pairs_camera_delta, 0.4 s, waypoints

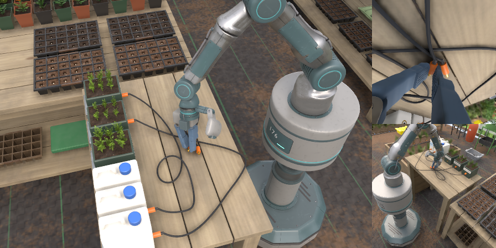R 21 88 1364, 7 87 50, 84 22 -50, 11. Base. Camera 1973, 0 -65 -76

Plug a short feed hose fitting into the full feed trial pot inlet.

position x=-18 y=-14 z=-21 rotation rx=+0.0 ry=+2.0 rz=+2.5 grip=-11 | base forward=+0 left=+0 turn_left=+0.0
